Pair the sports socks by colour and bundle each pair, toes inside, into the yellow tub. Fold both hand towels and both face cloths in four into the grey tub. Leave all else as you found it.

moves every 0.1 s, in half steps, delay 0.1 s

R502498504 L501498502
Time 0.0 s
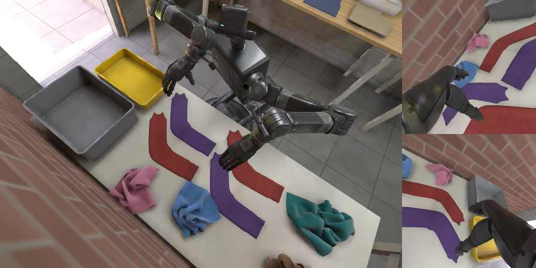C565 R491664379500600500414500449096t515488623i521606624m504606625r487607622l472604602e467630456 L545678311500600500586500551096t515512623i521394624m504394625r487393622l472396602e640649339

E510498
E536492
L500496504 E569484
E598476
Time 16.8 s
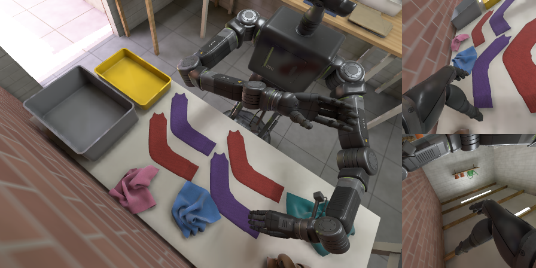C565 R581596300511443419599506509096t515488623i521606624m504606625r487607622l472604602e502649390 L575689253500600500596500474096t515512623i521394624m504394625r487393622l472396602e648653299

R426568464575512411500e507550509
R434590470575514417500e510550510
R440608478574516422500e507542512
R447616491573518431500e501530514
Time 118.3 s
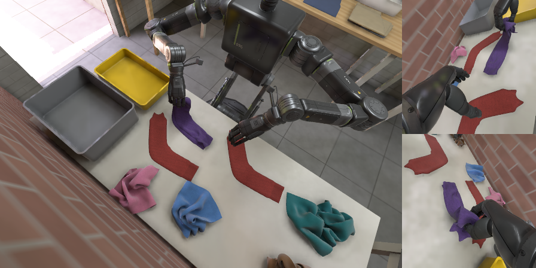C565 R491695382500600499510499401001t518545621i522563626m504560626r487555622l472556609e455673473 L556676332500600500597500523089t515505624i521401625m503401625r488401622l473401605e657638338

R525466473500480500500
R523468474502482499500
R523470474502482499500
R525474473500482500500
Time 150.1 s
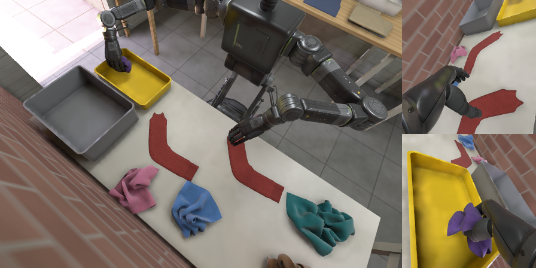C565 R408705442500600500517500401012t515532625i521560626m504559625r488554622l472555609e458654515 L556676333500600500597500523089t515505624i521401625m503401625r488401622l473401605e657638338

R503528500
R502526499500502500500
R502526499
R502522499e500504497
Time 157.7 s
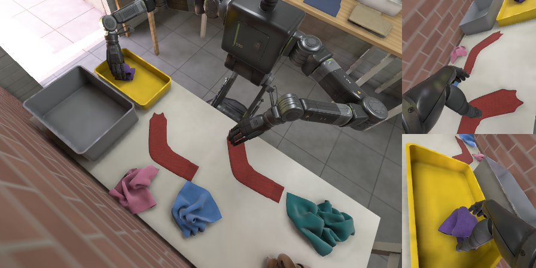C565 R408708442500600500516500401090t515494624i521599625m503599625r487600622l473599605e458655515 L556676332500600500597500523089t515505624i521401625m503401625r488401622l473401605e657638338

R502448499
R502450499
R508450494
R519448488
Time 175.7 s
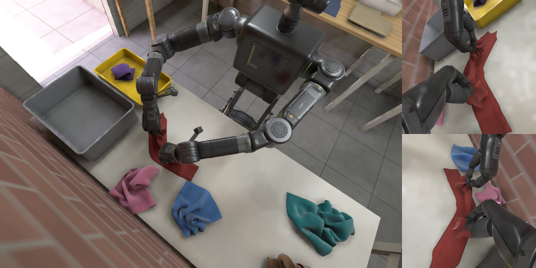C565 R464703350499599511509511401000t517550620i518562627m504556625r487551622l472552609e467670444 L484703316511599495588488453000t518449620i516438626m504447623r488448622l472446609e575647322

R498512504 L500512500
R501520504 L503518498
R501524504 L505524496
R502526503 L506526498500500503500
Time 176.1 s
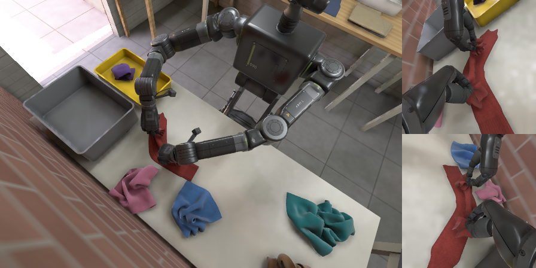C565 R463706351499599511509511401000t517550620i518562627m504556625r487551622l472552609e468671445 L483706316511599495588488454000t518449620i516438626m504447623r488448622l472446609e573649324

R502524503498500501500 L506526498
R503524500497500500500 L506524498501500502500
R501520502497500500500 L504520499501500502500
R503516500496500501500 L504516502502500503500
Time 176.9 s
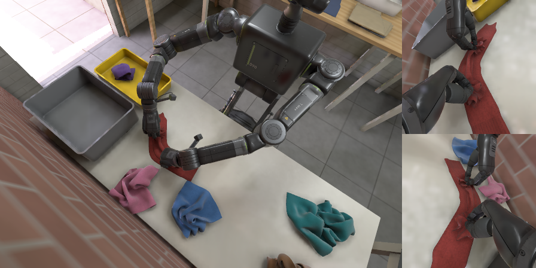C565 R462716352499600506509506401000t517550620i518562627m504556625r487551622l472552609e470674449 L484716315506600497588494453000t518449620i516438626m504447623r488448622l472446609e575655324

R502510503486500498500 L506510501508500514500
R502506503490500500500 L506506501
R503504500
L503504500
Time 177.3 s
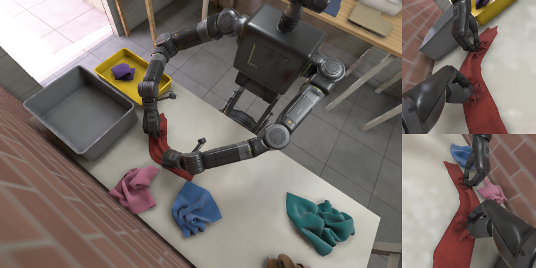C565 R463717352500600497509497400000t517550620i518562627m504556625r487551622l472552609e471676453 L484717315497600501588503453000t518449620i516438626m504447623r488448622l472446609e579658321

hold
Lt501480488i504523491
R502502503t501514493i502479492m501493496r500501500l500502500 L504504499t500487494i504521493m500503499r500499500l500499500
R502502506t499499500i503488496m500498498r500505500l500506500 L507504499t497503501i502512496m500498501r500495500l500495500
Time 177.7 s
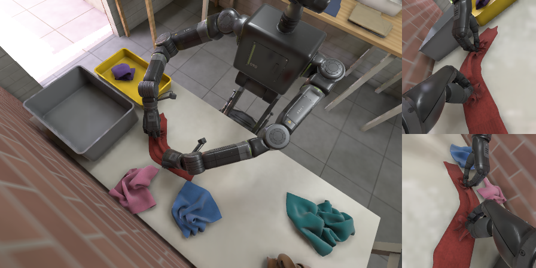C565 R462717352500600496509496401000t517550620i518562627m504556625r487551622l472552609e471676453 L484717315497600501588503453000t519449620i518437627m504448623r488448622l472446609e579658321

R503502508t498486504i503496499m500503500r500508500l500506500 L509502498t494516504i500504498m500492502r500493500l500494500
R503500508t497485504i501496498m500502500l500506500 L512502499t493516504i500505498m500493502l500495500
R503500508t497482503i500501498m500507500r500507500l500507500 L512502496t493520504i501500499m500490502r500494500l500493500
R502500506t498488502i500500499m500504500r500503500l500504500 L509502495t495516502i500499499r500497500l500496500
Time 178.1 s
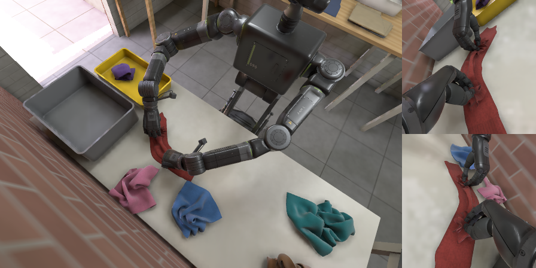C565 R462717353500600496509496401003t516540623i521559626m504557625r487557622l473558609e471676454 L485717315497600501588503453002t517458623i521441625m504443624r488442622l472441609e580658321

R501500507t498486501i500506499m500508500r500506500l500507500 L509502495t496518502i500495500m500490501r500495500l500494500
R501500507t499489501i500504500r500504500l500504500 L510502497i500497500m500494501r500497500l500498500
R502500509t499486500i500506500m501509500r500506500l500506500 L510500497t499513500i500493500m500492500r500494500l500495500
R503500508t500489500i500504501m501507500l500504500 L508500497t500508499i500494500m500494500r500496500
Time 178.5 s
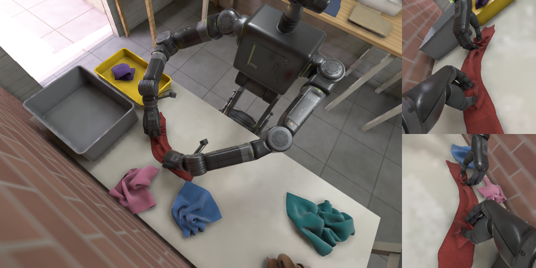C565 R462717354500600496509496401021t514528624i521563624m504565625r487564622l473566609e471675456 L486717314497600501588503453026t513476625i521437625m504434625r488437622l472434609e581658319

R501500507t500489500i500505501m501508500r500505500l500505500 L508500497t501507499i500492500m500492500r500495500l500494500
R501500507t501490500i500506501m500508501r500505500l500506500 L508500497t501506499i500492500m500492500r500495500l500494500
R501500507r500505500 L509500498t501504499i500492500m500493500r500495500
R502500506t501492500i500506500m500506500r500505500l500505500 L509500498t501504500i500492500m500492500r500495500l501495500
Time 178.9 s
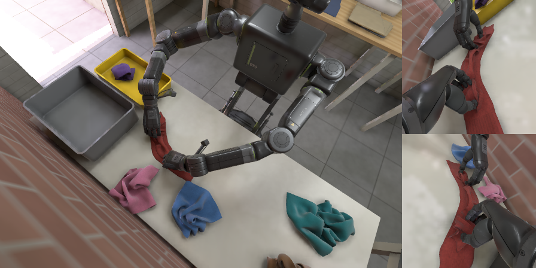C565 R462717355500600497509497401039t514518624i521569626m505574625r487570622l473572609e471675457 L487717313497600501588503453042t513484624i521428625m504427625r488430622l472428609e582658319

R502500506t500494500i500505500m500504500 L508498497t501500500i500496500m500496500r500498500l501498500
R502500506t500493500i500507499m500505500r500505500l500505500 L508498497t501496500i500501500m500499500r500502500l500502500
R501500507t500495500i500506499m499504500r500503500l500503500 L507498499t501496501i500500501r500499500l500499500
R502500509t500493500i500506500m499505500r500505500l500504500 L509500498t501495500i500501500r500499500l500499500
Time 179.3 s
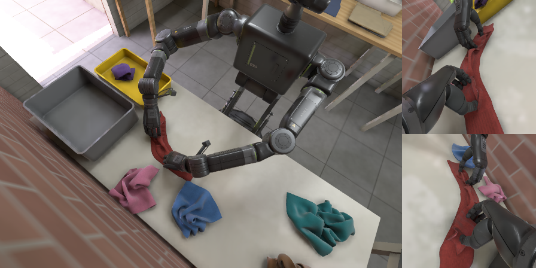C565 R462717356500600497509497400049t515513624i521576625m505580625r487575622l473577609e470674458 L488717313497600501588503453048t514484624i521423625m504421625r488427622l473425609e583659318

R503498508t500495500i500502500r500503500l500503500 L508500497t501498500r500497500l500497500
R502500506t500493500i500502500m500504500r500505500l500505500 L509498495t500503500i500499500m500499500r500495500l500495500
R502500506m500501500 L508498497t500507501i500496501m500497501r500492500l500492500
R501500507t500494500i500504500m500501500r500505500l500504500 L508498497i500497501m500499501r500495499l500495500
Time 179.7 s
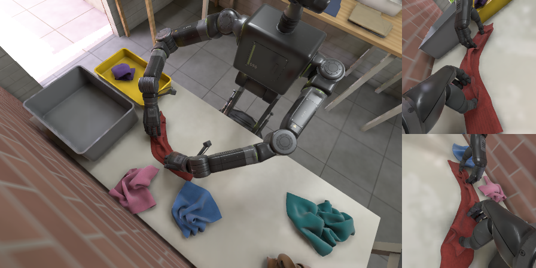C565 R462717358500600497509497401058t515509624i521580625m504584625r487580622l473582609e470674459 L489717312497600501588503453044t515481624i521423625m504421625r488424622l472422609e585659317

R502500509 L509498498t500509500i500493500m500496500r500494499l500496500
Rt500494500i500504500m500502500r500504500l500504500 L509500498t500506500i500496500m500499500r500499500l500499500
R502498506t500494500i500503500r500503500 L508500497t500510500i500492500m500494500r500494500l501496500
R502498506i500504500m500503500r500503500l500503499 L508500497t500507500i500495499m500497500r500497500l500497500
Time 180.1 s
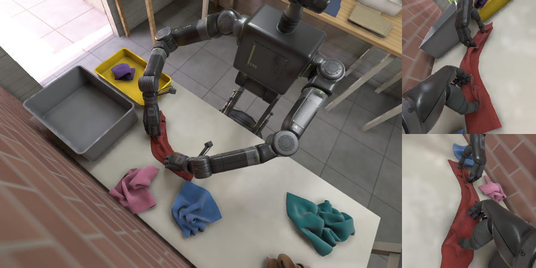C565 R462717359500600497509497400064t515506624i521584625m504586625r487585622l472588609e470674461 L491717312497600501588503453057t515489624i521417626m504416625r488417621l472416609e586659316

R502500509t500494500i500504500m500503500r500503500l500502499 L508500497t500511499i500491499m500493500r500494500l500494499
R502500506m500503500r500503500l500503499 L508500497
R502498506t501494500i500504501m500504501r500504500l499506498 L508498497t500511499i499491499m500492500r500494500l500495498
R501500507 L509498498t500509499l500497499
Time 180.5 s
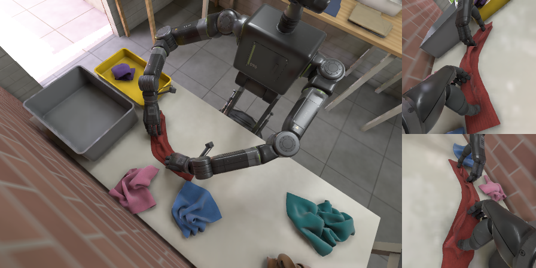C565 R462717360500600497509497400072t515502624i521588625m504589625r487589622l473588609e470673462 L492717311497600501588503453072t515497624i521409625m504410625r488411622l472409609e587659315

R502500509t501494499i500506500m500504500r500505500l500505498 L509498498t500510499i499492499m499492499r500495500l500496498
R502500509t500494499m500505499r500504500 L508500497t501509499m499493499r500496500l500497499
R502500506t500493499i500507499m500507499r500505500l500503498 L508500497t501509499i500494500m499493499r500495500l500497499
R502498506i500504500r500503500 L508498497t501507499m500494500r500496500l499495498
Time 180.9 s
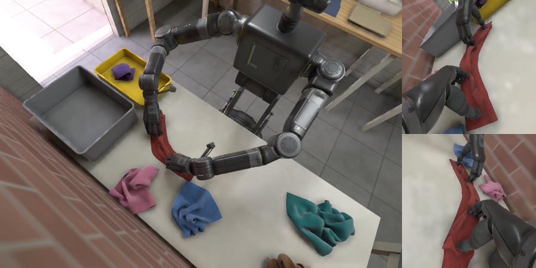C565 R462717362500600497509497400080t516499624i521594626m504593625r487594622l473596607e470672463 L493717311498600501588503453089t515506623i520401624m504402625r488406622l473406608e588659314

R502498506t500492499i500504500m500507500r500504500l500504498 L508498497t500502500i501499501m500498500r500496500l500495498
R501496507t500494499m501506500l499505498 L508494497t499496501i501503501m501501501
R501484504t500496500 L507484499t499494502i500504501
R500470503500500500500 L506470498m500503501
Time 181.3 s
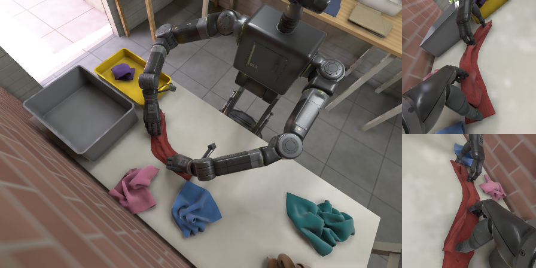C565 R462717363500600497509497400093t516493624i521599625m504601625r487599622l473597606e470672464 L494717310498600501588503453096t515510623i521397625m504397625r487401622l473402605e589659314

R498462501t500501501m500499500 L506462498
R500462503t500504501i500499500m499499500r500499500l500499501 L509460495t500499500m500502500e509476488
R501462504t500509502i500497501m499497501r500496500l500496502 L516460495e516476485
R502460506t499502500i499500500r500501500l500501500 L522456496e524476482
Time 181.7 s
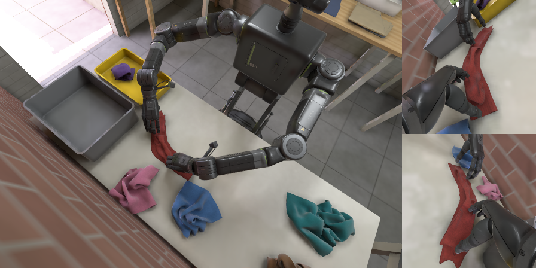C565 R461711363500600497509497400094t516492624i521599625m504602625r487599622l472599605e469670465 L495711309497600501588503453091t515506625i521400625m504400625r487401622l473401605e591656311

R502460509t499503500i500498500m500498500r500497500l500498501 L535454496
R503462510t500497499i500501500r500503500l500502499 L546452497
R505462513i500501500 L556450497
R505462516 L564448498
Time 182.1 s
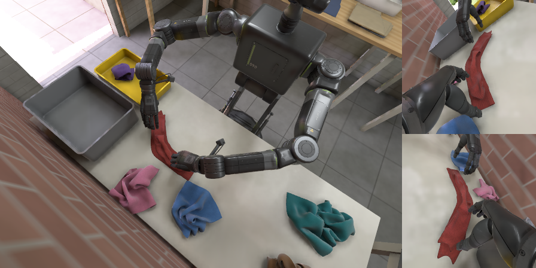C565 R461703365500600497509497400087t515496625i521598626m504600625r487597622l472597606e468666466 L501702308497600501588503453090t515506624i521400625m504400625r487401622l473401605e599651306

R505460519t500499500 L573446496
R506464518 L574450498
R505476513 L552466498
hold
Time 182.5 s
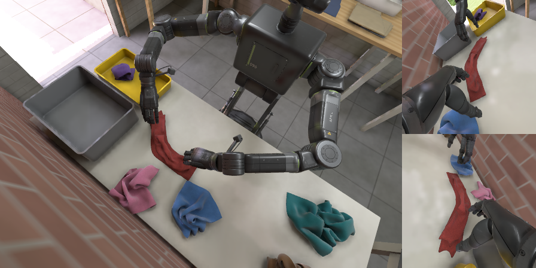C565 R461696369500600497509497400090t515494624i521599626m504600625r487600622l472599605e468662469 L515691308497600501588503453090t515506624i521400625m504400625r487401622l473401605e614647301

hold
hold
L503498500
hold
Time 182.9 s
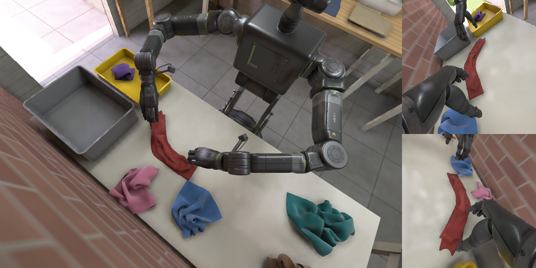C565 R461695369500600497509497400090t515494624i521599626m504600625r487600622l472599605e468662470 L517690308498600501588503453090t515506624i521400625m504400625r487401622l473401605e616646300

R504496499
R506496498
R506496498
hold
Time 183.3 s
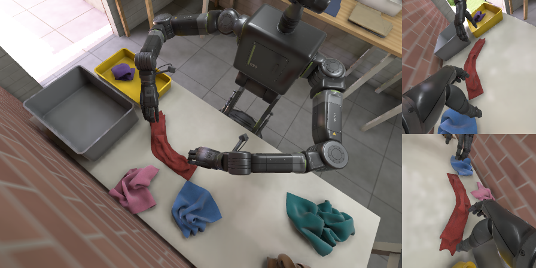C565 R462695369500600497509497400090t515494624i521599626m504600625r487600622l472599605e468662470 L518690308497600501588503453090t515506624i521400625m504400625r487401622l473401605e616646300

hold
R501516492500498500500
R500534484500496500500t500501500i500501500m500499500r500499500
R501542479503496500500i500500499e500518477
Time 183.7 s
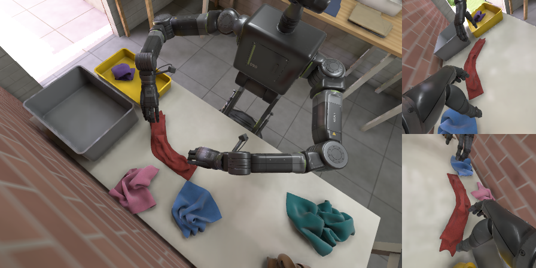C565 R462696368500600497510497401090t515494624i521599626m504600625r487600622l472599605e468663469 L518690308497600501588503453090t515506624i521400625m504400625r487401622l473401605e616646300

R500540480503496500500i500501500
R499534483501496502500i500499500
R502532486
R503528490500498500500
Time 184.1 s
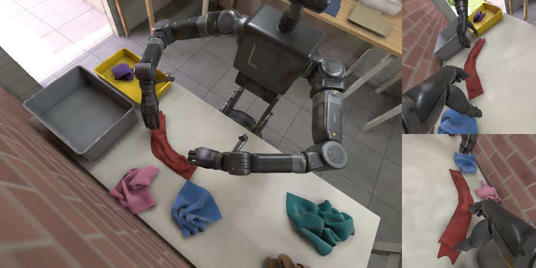C565 R461705364500600499513498401089t515495625i521600625m504599625r487599622l472599605e468666464 L518690308498600501588503453090t515506624i521400625m504400625r487401622l473401605e616646300

R501526494500498500500
R500522497
R502518499
R503516500
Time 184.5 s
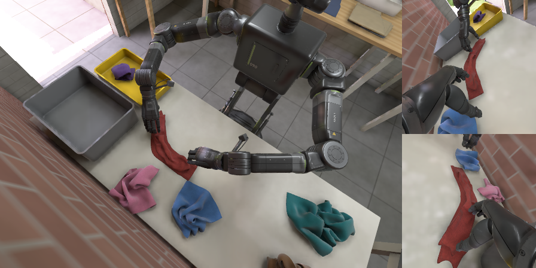C565 R461711363501600499514499401088t515495625i521598626m504599625r487599622l472599605e469669463 L518690308498600501588503453090t515506624i521400625m504400625r487401622l473401605e616646300

R503516500
R503516500
R503514500
R503512500
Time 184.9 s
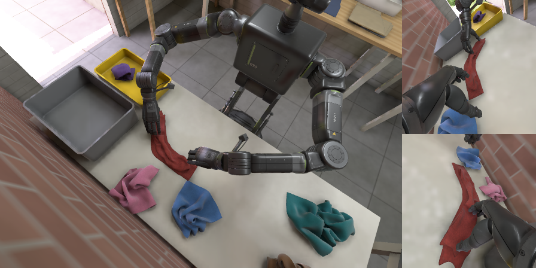C565 R461715363501600499514499401088t515495625i521598626m504599625r487599622l472599605e470671463 L518690308498600501588503453090t515506624i521400625m504400625r487401622l473401605e616646300

R503508500
R503506500
R503504500t500502500i500498500m500497500r500498500l500498501
Rt500506501m500498500r500494500l500496502
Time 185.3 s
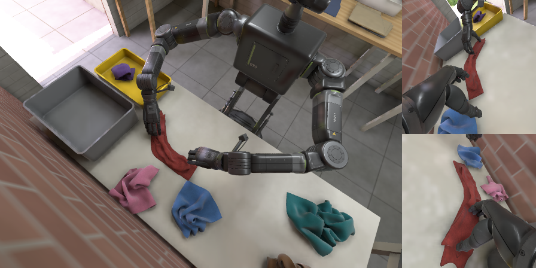C565 R461717363501600499514499401089t515495624i521598626m504599625r487599622l472599605e470672463 L518690308498600501588503453090t515506624i521400625m504400625r487401622l473401605e616646300

R503500498t500518502i500492502m500495501l500496502
Rt501531500i500485501m500491500r500495500l500497501
R503500498t502536497i500481501m500489500
Rt502529495i500484499m500491499r500497500l500497501
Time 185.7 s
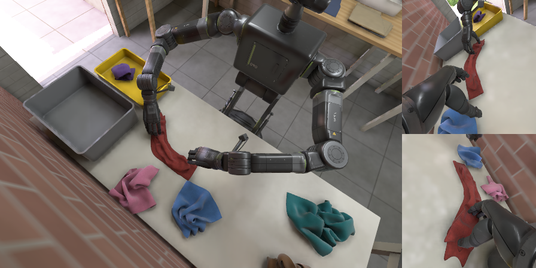C565 R461717362500600499514499401067t515510626i521590627m504593625r487593622l472594607e470672462 L518690308497600501588503453090t515506624i521400625m504400625r487401622l473401605e616646300

R503502498t501518494i500488498m500491499r500495500l500496502
R502500499t500500499i500496499m500496500
R502500499t499488502i500499499m500495500r500491500l500491501
R502498499t498474504i500508500m500501501r500495500l500495500
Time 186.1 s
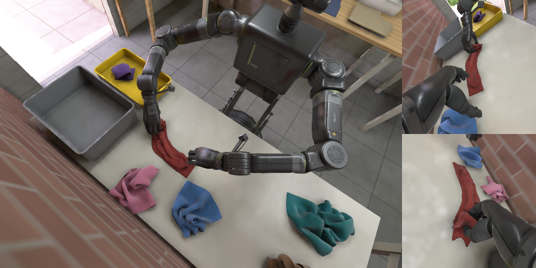C565 R462717362501600498514498401025t517538621i521574626m504582624r487588622l472590609e470672462 L518690308498600501588503453090t515506624i521400625m504400625r487401622l473401605e616646300

R502498496t499484503i500502500m500495501r500491500l500492500
Rt499483501i500507500m500502501r500500499l500501500
R503500498t500491500i500503500m500500501r500499500l500499500
Rt500491500i500505500m500502500r500502500l500502500
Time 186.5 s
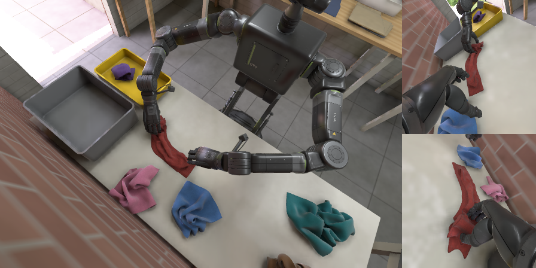C565 R462717361501600498514498401048t515516625i521579626m504579625r487580622l472582609e470672461 L518690308497600501588503453090t515506624i521400625m504400625r487401622l473401605e616646300

R503500498t500498500i500501500m500499500r500497500l500498500
Rt500509500i500496500m500498500r500494500l500494500
R503500498t501520498i500490499m500495499
R503500498t502531494i500485498m500493498
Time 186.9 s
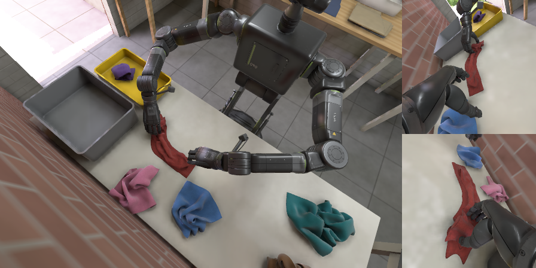C565 R462717361500600499514499401054t515511625i521581625m504579625r487579622l472581609e470672461 L518690308497600501588503453090t515506624i521400625m504400625r487401622l473401605e616646300

R503500498t503535489i500481496m500489497r500495500l500496500
R503498498t502523492m500489498r500493500l500493500
R503498498t500505499i500493499m500493500r500492500l500492500
R503498498t499495503i500497500r500493500l500493500
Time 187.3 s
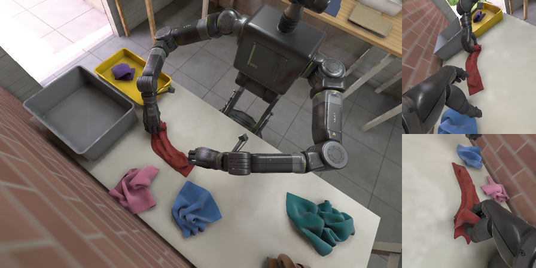C565 R462718360501600499514499401006t517545617i521564623m504568623r487572622l472574609e470673460 L518690308498600501588503453090t515506624i521400625m504400625r487401622l473401605e616646300

R503496498t499494503i500498501m500498501r500495500l500495500
R503496498t499492503i500500501m500500501r500498500l500498500
R502498496t499487504i500504502m500501502r500501500l500502500
Rt499486504
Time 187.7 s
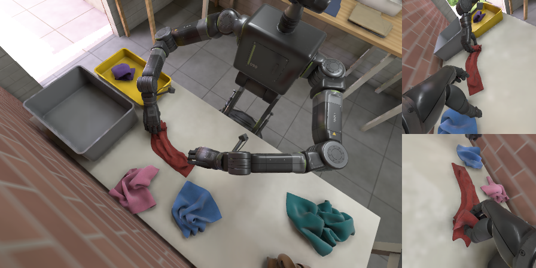C565 R462717359501600499514499401011t516538621i521563624m504565624r487565622l472567609e470673460 L518690308497600501588503453090t515506624i521400625m504400625r487401622l473401605e616646300

R503498498t499493503i500501501m500499501r500499500l500499500
R503498498t500503500i500499500m500499500r500495500l500494500
R503500498t501515496i500493498m500497499r500494500
R502500499t503526491i499488496m500494498r500495500l500495500
